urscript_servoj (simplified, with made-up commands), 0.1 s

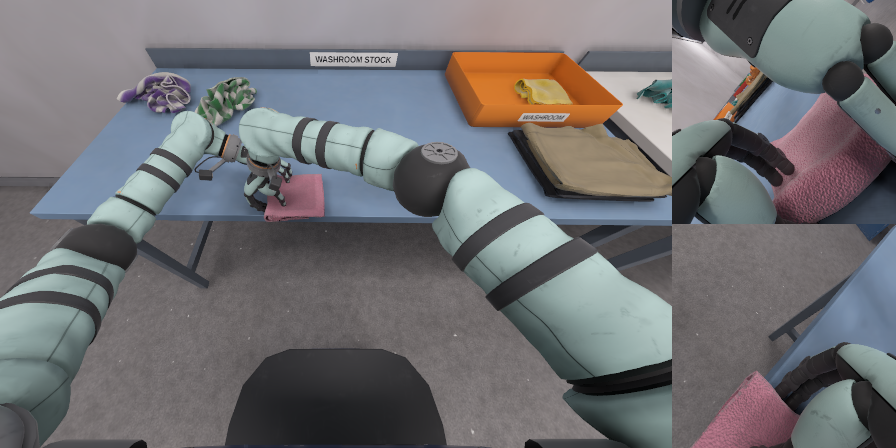R joints 100 3 -78 47 118 -79 -5, 515 158 824, 0 -33 -94, 0 94 -33, 41, tips 13 12 104, 18 66 105, 3 66 106. L joints 60 41 -29 63 135 -93 -47, 596 157 825, 0 -33 -95, 0 95 -33, 42, tips 13 -12 104, 17 -67 106, 3 -67 105. Torso joints 174. Base. Head 0 46. Camera 184 2 1274, 52 0 -85, 0 -100 0
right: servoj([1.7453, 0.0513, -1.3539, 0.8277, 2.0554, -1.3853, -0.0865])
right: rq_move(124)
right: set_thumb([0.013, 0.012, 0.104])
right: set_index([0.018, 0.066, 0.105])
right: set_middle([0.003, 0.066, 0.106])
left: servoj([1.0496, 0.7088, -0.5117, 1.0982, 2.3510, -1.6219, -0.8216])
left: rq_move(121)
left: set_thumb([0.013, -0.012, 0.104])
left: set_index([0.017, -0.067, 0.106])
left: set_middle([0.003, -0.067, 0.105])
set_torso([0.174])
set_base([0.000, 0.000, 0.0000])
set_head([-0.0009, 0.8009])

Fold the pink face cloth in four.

right: rq_move(190)
right: set_thumb([0.013, 0.024, 0.104])
right: set_index([0.018, 0.055, 0.105])
right: set_middle([0.003, 0.056, 0.105])
left: rq_move(188)
left: set_thumb([0.013, -0.024, 0.104])
left: set_index([0.017, -0.055, 0.106])
left: set_middle([0.003, -0.055, 0.105])
